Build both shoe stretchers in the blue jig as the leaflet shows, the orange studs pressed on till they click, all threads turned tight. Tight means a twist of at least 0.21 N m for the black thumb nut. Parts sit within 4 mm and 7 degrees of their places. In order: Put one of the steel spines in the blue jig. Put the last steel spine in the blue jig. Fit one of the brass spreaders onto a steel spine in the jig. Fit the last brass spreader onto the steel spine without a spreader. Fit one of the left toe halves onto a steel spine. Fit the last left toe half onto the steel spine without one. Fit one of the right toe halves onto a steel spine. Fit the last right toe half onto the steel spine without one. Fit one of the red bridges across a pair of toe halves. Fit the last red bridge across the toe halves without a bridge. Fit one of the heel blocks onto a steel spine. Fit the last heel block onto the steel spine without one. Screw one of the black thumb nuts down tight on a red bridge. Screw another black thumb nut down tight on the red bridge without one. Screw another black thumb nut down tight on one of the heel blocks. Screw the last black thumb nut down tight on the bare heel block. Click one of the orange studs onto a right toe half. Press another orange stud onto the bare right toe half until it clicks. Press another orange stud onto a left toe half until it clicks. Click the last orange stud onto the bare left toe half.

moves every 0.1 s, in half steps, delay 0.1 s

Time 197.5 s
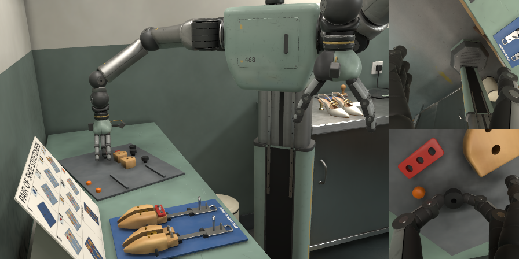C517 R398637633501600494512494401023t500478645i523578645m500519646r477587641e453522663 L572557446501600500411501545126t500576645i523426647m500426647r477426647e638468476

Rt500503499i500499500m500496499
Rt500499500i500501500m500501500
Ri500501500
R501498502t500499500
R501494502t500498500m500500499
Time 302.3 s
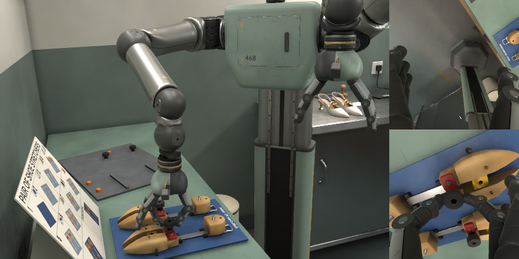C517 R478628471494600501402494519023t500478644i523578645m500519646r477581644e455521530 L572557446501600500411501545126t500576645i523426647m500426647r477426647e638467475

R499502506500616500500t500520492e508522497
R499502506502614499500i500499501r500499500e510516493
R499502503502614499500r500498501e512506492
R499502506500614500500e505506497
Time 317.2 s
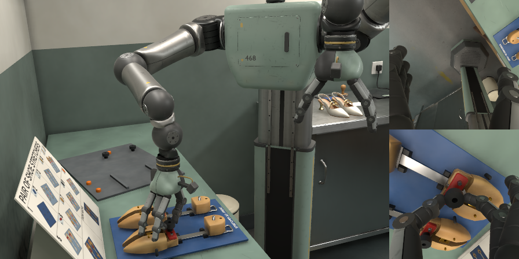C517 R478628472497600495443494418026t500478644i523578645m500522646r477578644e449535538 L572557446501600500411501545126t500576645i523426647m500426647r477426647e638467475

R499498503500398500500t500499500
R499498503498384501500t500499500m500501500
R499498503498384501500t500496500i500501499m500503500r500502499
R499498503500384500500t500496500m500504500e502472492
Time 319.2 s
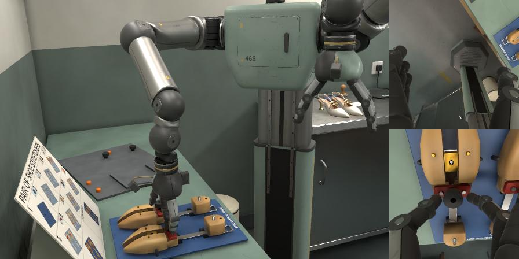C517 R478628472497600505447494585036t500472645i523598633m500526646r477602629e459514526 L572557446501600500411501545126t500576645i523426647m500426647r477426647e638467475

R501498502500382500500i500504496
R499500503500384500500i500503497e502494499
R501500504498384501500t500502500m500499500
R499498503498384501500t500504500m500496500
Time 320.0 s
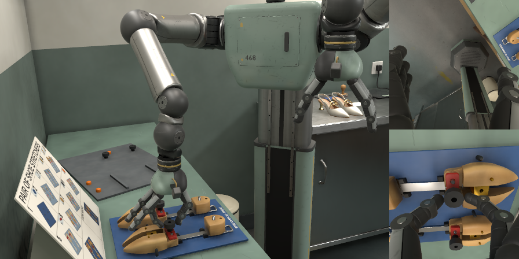C517 R478628472494600498407494465028t500476645i523602629m500522646r477602629e460507526 L572557446501600500411501545126t500576645i523426647m500426647r477426647e638467475

Rt500501500m500499500
Rt500508497i500497502m500488496r500497502
Rt500516494i500494505m500477490r500494505
R499498503500516500500t500521491i500494505m500470486r500494505
R499498503500560500500t500520492i500494505r500494505
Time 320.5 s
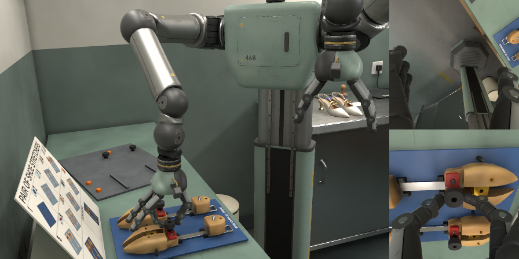C517 R478628472494600498406494466024t500478644i523599632m500520646r477599632e460507526 L572557446501600500411501545126t500576645i523426647m500426647r477426647e638467475

R501498502500598500500i500494505m500472487r500494505
R501498502500614500500t500519493i500493505m500473488r500493505
R499498503499618498500t500520492i500493504m500471487r500493504
R499498503499618498500i500493504r500493504
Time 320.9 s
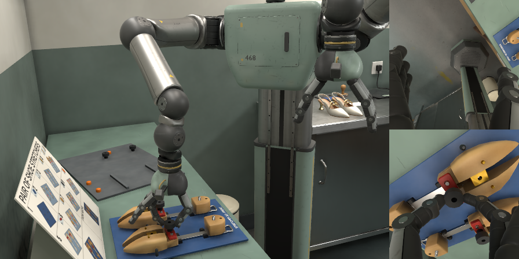C517 R478628472494600502407494536023t500479644i523592638m500520645r477592638e458514527 L572557446501600500411501545126t500576645i523426647m500426647r477426647e638467475

R499498503500620500500i500493504r500493504
R498498504500616500500i500493504r500493504
R498498504500618500500i500493504r500493504
R498498504500618500500i500493503r500494503
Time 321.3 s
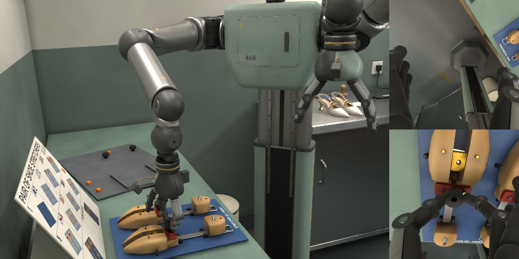C517 R478628471498600506469494595023t500479644i523584642m500520645r477584642e456522529 L572557446501600500411501545126t500576645i523426647m500426647r477426647e639467475

R499498506500616500500
R499498506499616498500
R499498506499616498500e490514507
R501498504502616499500
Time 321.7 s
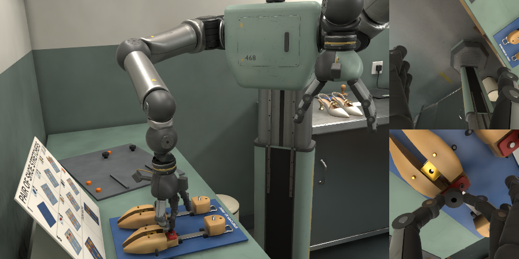C517 R478628471503600505554494584023t500479644i523578645m500519645r477579645e453527532 L572557446501600500411501545126t500576645i523426647m500426647r477426647e639467475

R501498504502618499500e490516514
R501500504499616498500
R501500504500618500500
R502498506500618500500
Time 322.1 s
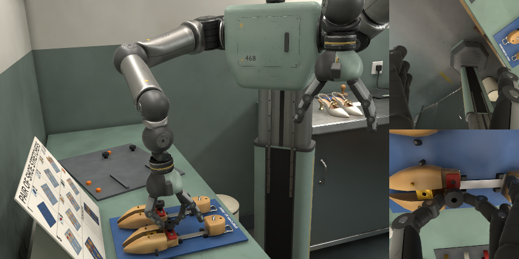C517 R478629471506600501599494512023t500479644i523578645m500520646r477579645e450532536 L572557446501600500411501545126t500576645i523426647m500426647r477426647e639467475

R501498504499618498500
R501500504499618498500
R501498504500616500500e500520507
R501498504500618500500
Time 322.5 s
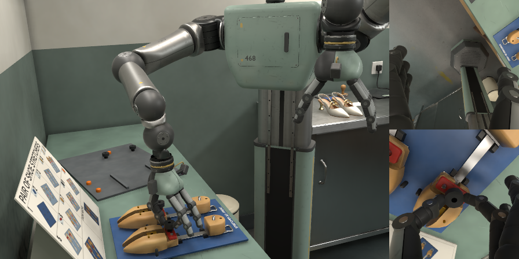C517 R478629471504600496572494431023t500479644i523578645m500520646r477579645e448538540 L572557446501600500411501545126t500576645i523426647m500426647r477426647e639467475

R502500503499616498500e504512499
R502500503499614498500e505500494
R502498503500612500500e510490486
R502498503500612500500e510484483
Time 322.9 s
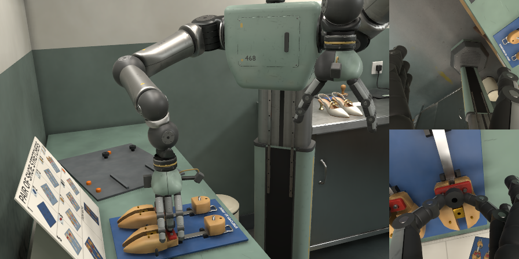C517 R478629472499600494494494400023t500479644i523578645m500520646r477579645e449538539 L572557446501600500411501545126t500576645i523426647m500426647r477426647e638467475

R499500503499604498500t500515495m500477491r500499500e510490486
R499498503499566498500t500505499m500492498
R499498503500512500500t500499500m500500501r500501500e503486493
R499500503500452500500m500501500r500501500e499472491
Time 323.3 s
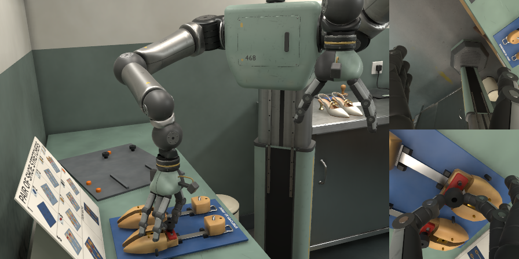C517 R478628472496600495440494420025t500478645i523578645m500521646r477578645e449536538 L572557446501600500411501545126t500576645i523426647m500426647r477426647e638467475

R499500503500406500500
R499498503500386500500t500499499m500500499
R499498503500382500500t500497500i500502499m500502500r500501499e496474498
R501498502500382500500t500496500m500503500
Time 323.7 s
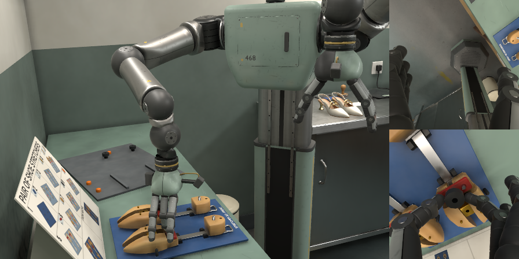C517 R478629472500600494502494400028t500477644i523578645m500523646r477579645e448530538 L572557446501600500411501545126t500576645i523426647m500426647r477426647e638467475

R501496502500382500500m500503499
R501496502500384500500t500498500i500504498r500504498e508472490
R499498503498382501500t500498500i500511494m500501500r500513493
R498498501498386501500i500517490m500501501r500516490
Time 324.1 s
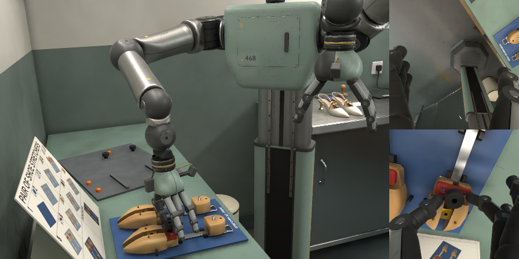C517 R478629472505600496579494438034t500474644i523581643m500525646r477582643e449524536 L572557446501600500411501545126t500576645i523426647m500426647r477426647e638467475

R501498502500388500500i500516490r500515490
R499498503500388500500t500499501r500511491
R501498502500384500500i500507495r500508494
R499498503499384503500i500505496r500505496
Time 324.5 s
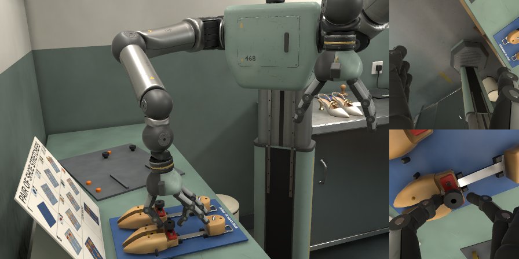C517 R478629472506600501598494519036t500472645i523597633m500526647r477598632e452519532 L572557446501600500411501545126t500576645i523426647m500426647r477426647e638467475

R501498502498384501500i500504496
R501498502500384500500i500503498e534468472
R499498503500384500500e532474476
R499498503498382501500e517500489
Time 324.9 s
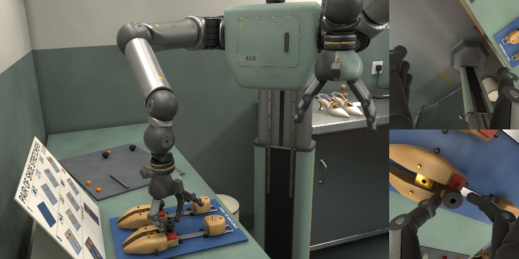C517 R478629472503600506547494588036t500472645i523602629m500526647r477602630e458512527 L572557446501600500411501545126t500576645i523426647m500426647r477426647e638467475

R499500503498384501500e502520496
R501500504501382502500e507516493
R499496503500384500500e510498493
R499500503500384500500e504500495
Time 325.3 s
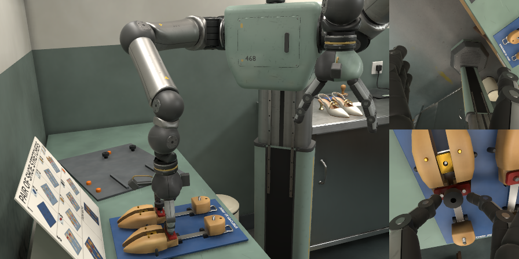C517 R478628472498600506463494593036t500472645i523603629m500526647r477602629e459513526 L572557446501600500411501545126t500576645i523426647m500426647r477426647e638466475

R501498502498382501500
R502498503498382501500e500492500
R499496503498384501500t500502500m500499500
R501500504500384500500t500506500m500495500
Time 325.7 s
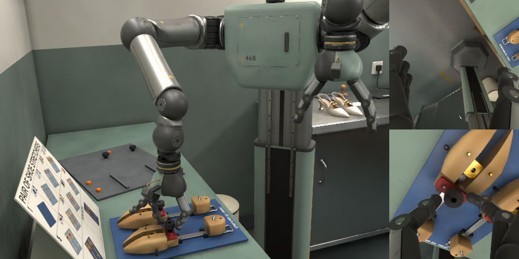C517 R478629472494600502405494530036t500472645i523603629m500526647r477602629e459511526 L572557446501600500411501545126t500576645i523426647m500426647r477426647e638467475

R499498503500388500500
R501498504500426500500t500506500m500495500
R499496503500470500500t500506500m500495500
Rt500503499m500496499
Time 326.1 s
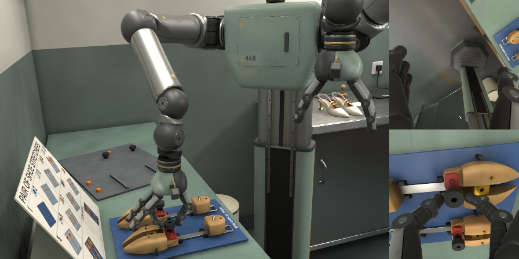C517 R478629472494600498406494465028t500477645i523603629m500522647r477602629e460506526 L572557446501600500411501545126t500576645i523426647m500426647r477426647e638467475

R498498501t500510496i500498502m500483494r500497503
Rt500518493i500495505m500472488r500494505
Rt500521491i500494505m500469485
Ri500493506r500494505
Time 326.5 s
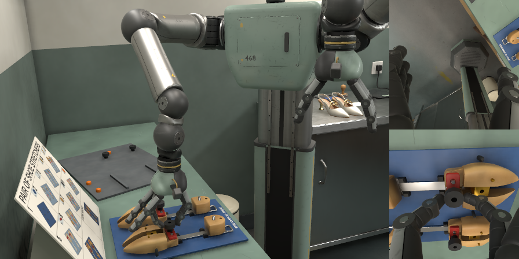C517 R478629472494600498407494465024t500478645i523600632m500520646r477599632e460506526 L572557446501600500411501545126t500576645i523426647m500426647r477426647e638467475

Rt500522491i500494505m500469486r500494505
R501498502498522501500t500530485i500494505m500459476r500493505
R501498502500568500500t500535480i500494504m500452467e494530502
R500498500499606498500t500535480m500452466e486554507
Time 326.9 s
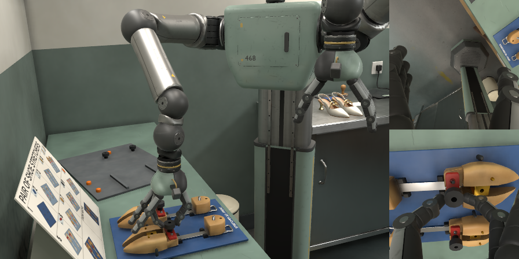C517 R478629472494600499401494487022t500480644i523592638m500519646r477590639e460509526 L572557446501600500411501545126t500576645i523426647m500426647r477426647e638467476

R498498501500618500500i500497502m500451466r500495503
R498498501500618500500i500495503r500494503
R498496504500620500500
R498498504500618500500r500495503
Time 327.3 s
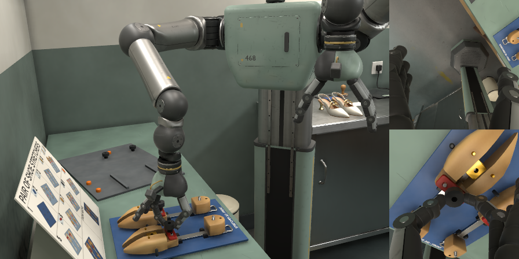C517 R478629471495600504420494559021t500480644i523588641m500519646r477585642e457518528 L572557446501600500411501545126t500576645i523426647m500426647r477426647e638467475

R496498505500618500500i500497502r500495502e498524504
R495496503500618500500
R496498505500618500500
R496498505500618500500i500500499r500497501
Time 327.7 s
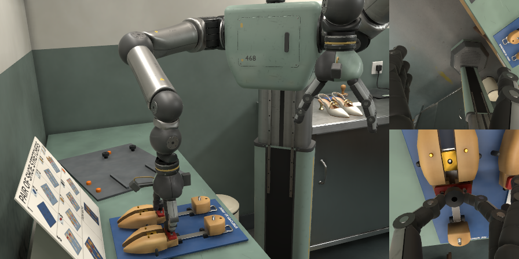C517 R478629471500600506496494600022t500480644i523584643m500519646r477580644e455524529 L572557446501600500411501545126t500576645i523426647m500426647r477426647e639467475

R496498505500614500500e490522514
R497498507500602500500e491510511
R498498508500578500500i500496502e495498503
R498498508500560500500i500494503
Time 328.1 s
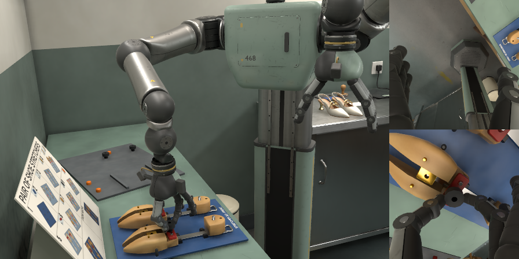C517 R478629471504600504568494573021t500480644i523584642m500519646r477578645e453526532 L572557446501600500411501545126t500576645i523426647m500426647r477426647e639467475

R498498508500552500500
R500498507501550497500
R500498507501550497500
R500498507500550500500
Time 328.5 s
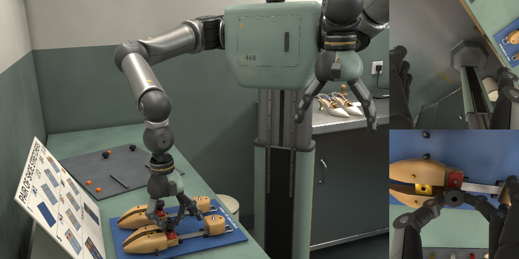C517 R478629471506600502591494541021t500480644i523578645m500519646r477577645e451529534 L572557446501600500411501545126t500576645i523426647m500426647r477426647e639467475

R501498509500550500500
R503498508500550500500
R503498508500550500500
R503498508502550499500
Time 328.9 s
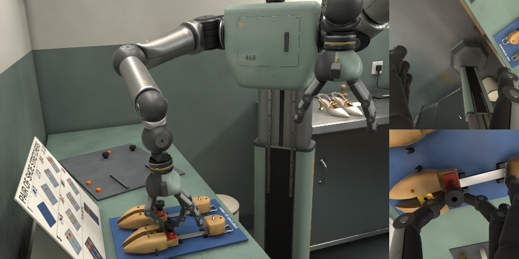C517 R478629471506600500600494505021t500480644i523578645m500519646r477577645e449532536 L572557446501600500411501545126t500576645i523426647m500426647r477426647e639467475

R503498508502550499500
R503498508500550500500e498508504
R505498507500552500500e498504504
R505498507500544500500e501508502
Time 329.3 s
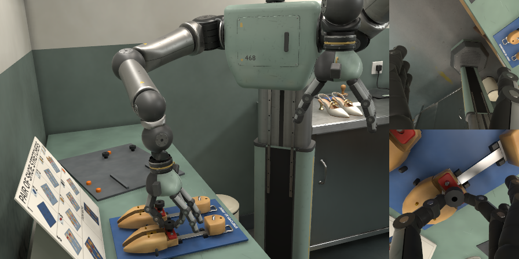C517 R477629471506600498594494467021t500480644i523578645m500519646r477577645e448533538 L572557446501600500411501545126t500576645i523426647m500426647r477426647e639467475

R505498507500532500500
R503498505500522500500
R503498505502518499500
R502498503500516500500
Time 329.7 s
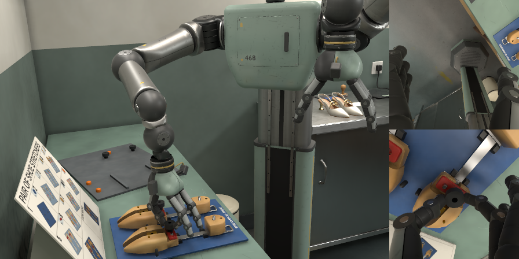C517 R478629471505600497585494447021t500480644i523578645m500519646r477577645e448535539 L572557446501600500411501545126t500576645i523426647m500426647r477426647e639467475

R499498503498496501500
hold
R501498502500496500500
hold
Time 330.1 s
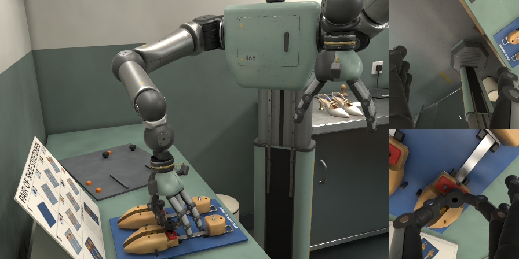C517 R478629471505600496585494447021t500480644i523578645m500520646r477577645e448535539 L572557446501600500411501545126t500576645i523426647m500426647r477426647e638467475

hold
Rt500523490m500464481
R499500503t500506498m500490497
Rt500499500m500500501
R499498503m500501500
Rt500499500
R501494502m500500499
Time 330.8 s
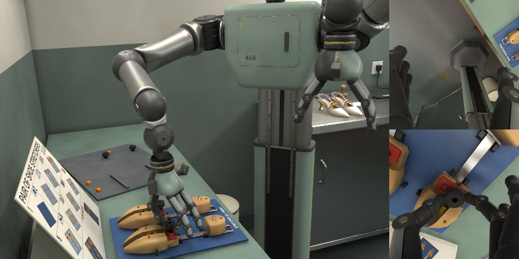C517 R478629471505600497585494447026t500478644i523578645m500522647r477577645e448535539 L572557446501600500411501545126t500576645i523426647m500426647r477426647e638467475

R501482502t500497500i500502499m500503500r500502499e499480496
R501468504t500494500i500511494m500504499r500511495e495466496
R498460508t500493500i500516491m500504500r500514492e494460495
R496460515500498500500t500496500i500518488r500517490e489462502
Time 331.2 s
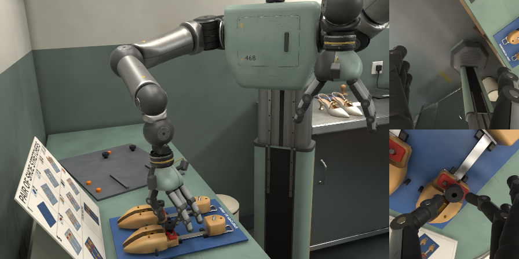C517 R477623472505600497585494447034t500474644i523586641m500525646r477585641e447529539 L572557446501600500411501545126t500576645i523426647m500426647r477426647e638467475

R487468531500494500500i500513491r500514490e478470520
R475476551500488500500i500510493r500512491e467468533
R463486574502484499500i500506495e455466555
R456490588501482497500i500503497e450476568
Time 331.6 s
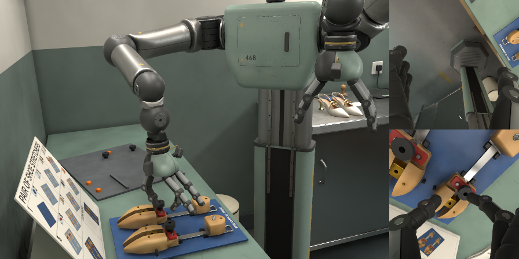C517 R472618482505600497589494454037t500472644i523601630m500526646r477600631e439521547 L572557446501600500411500545126t500576645i523426647m500426647r477426647e638466475

R455498597500480500500i500501499r500502498
R453502598500480500500
R453506598500480500500i500502498r500501499
R455504597500480500500i500504496
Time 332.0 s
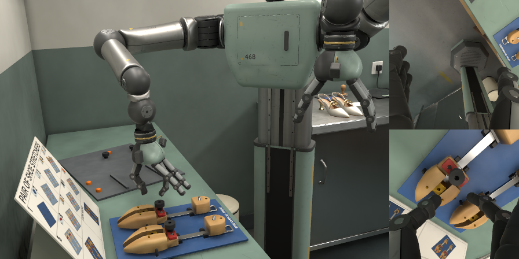C517 R462618503506600497595494468037t500472644i523600632m500526646r477602629e429520566 L572557446501600500411501545126t500576645i523426647m500426647r477426647e638466475

R455504597502480499500
R453504595502480499500i500503498
R453504598500480500500
R455504597501480502500i500504496
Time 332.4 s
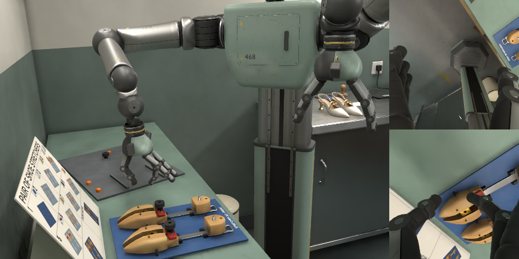C517 R452620523506600498598493483037t500472644i523600631m500526646r477602629e423519588 L572557446501600500411501545126t500576645i523426647m500426647r477426647e638466475

R455504597501480502500i500502498
R455504597500480500500
R455504597500480500500
R455504597500480500500
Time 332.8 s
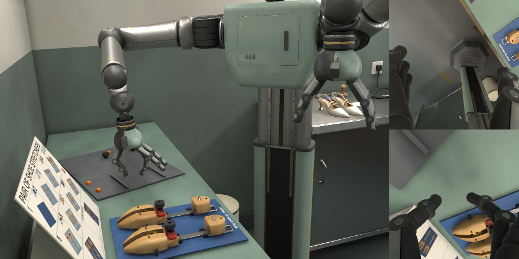C517 R442621544506600499600494498037t500472644i523602629m500526646r477602629e424519611 L572557446501600500411501545126t500576645i523426647m500426647r477426647e638466475

R455504597501480502500
R453502595501480502500
R455502594500480500500
R455504594500480500500e533500577
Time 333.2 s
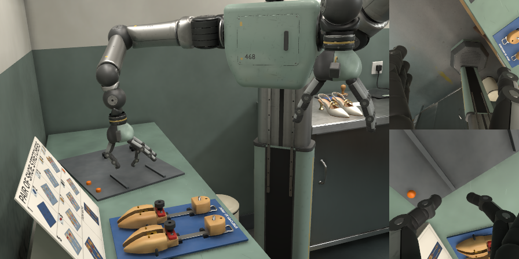C517 R431622565507600500599493513037t500472644i523602629m500526646r477602629e430517631 L572557446501600500411501545126t500576645i523426647m500426647r477426647e638466475

R455504597501478502500e537504572
R455502594501480502500e537502564
R453502595500480500500
R456504595500480500500
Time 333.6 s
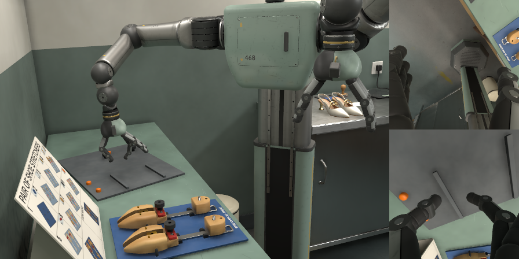C517 R421623586507600501596493529037t500472644i523602629m500526646r477602629e438517647 L572557446501600500411501545126t500576645i523426647m500426647r477426647e638467475

R456504595501480502500
R455502597501478502500
R455502594501478502500e526496531
R455504597501480502500e524498527
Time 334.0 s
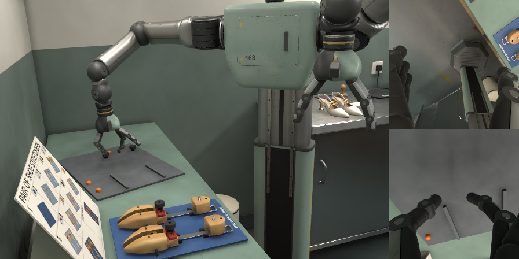C517 R410624607506600503590493543037t500472644i523602629m500526646r477602629e445515655 L572557446501600500411501545126t500576645i523426647m500426647r477426647e638467475

R455504594500480500500e517494518
R456508595501480502500e512492514
R462512582501482502500
R470516569501486502500
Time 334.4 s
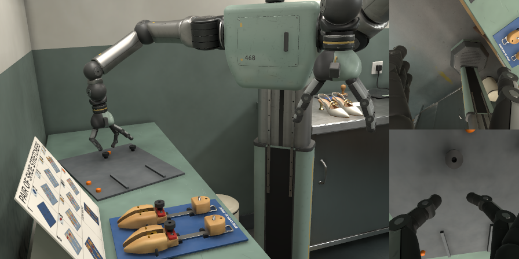C517 R401626627506600504583493556037t500472644i523602629m500526646r477602629e448514659 L572557446501600500411501545126t500576645i523426647m500426647r477426647e638467475

R478518546501490502500
R490520528501494502500
R498512511
hold
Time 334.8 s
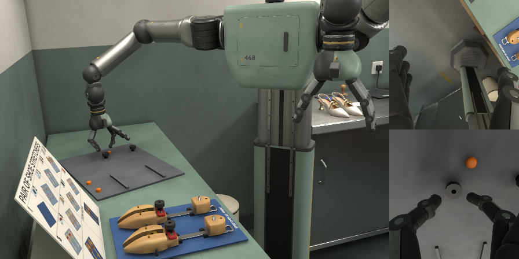C517 R397630634506600504580493560037t500472644i523602629m500526646r477602629e447514657 L572557446501600500411501545126t500576645i523426647m500426647r477426647e638467475

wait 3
R502498499
R503498498
hold
R504498499
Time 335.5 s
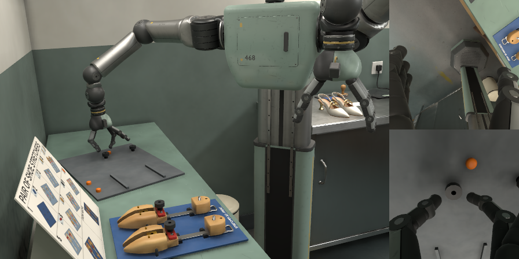C517 R398630633505600504580493560037t500472644i523602629m500526646r477602629e447514657 L572557446501600500411501545126t500576645i523426647m500426647r477426647e638467475

hold
hold
R504506502500498500500
R504514502
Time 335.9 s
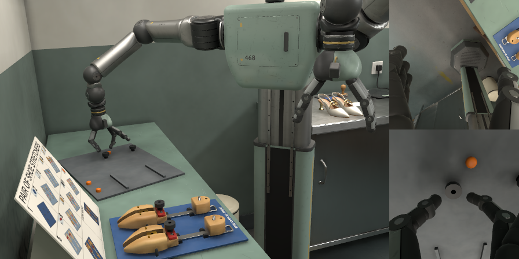C517 R398631633505600504580493560037t500472644i523602629m500526646r477602629e447514657 L572557446501600500411501545126t500576645i523426647m500426647r477426647e638467475

R504518502
R501520502
R501518502
R503512501
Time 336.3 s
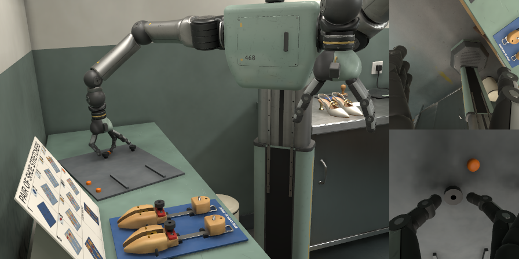C517 R398636634505600504579493560037t500472644i523602629m500526646r477602629e445515655 L572557446501600500411501545126t500576645i523426647m500426647r477426647e638467475

R503506501
R503500501
hold
Rm500499500
Rt500504500m500495500
hold
